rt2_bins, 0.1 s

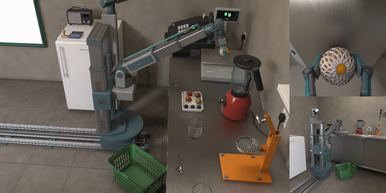R 826 -52 1038, 32 0 -95, 1 100 0, 65. Base. Camera 413 -2024 2053, -7 80 -59, 100 9 0

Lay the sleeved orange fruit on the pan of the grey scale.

0 128 128 126 128 128 128 88 128 128 128
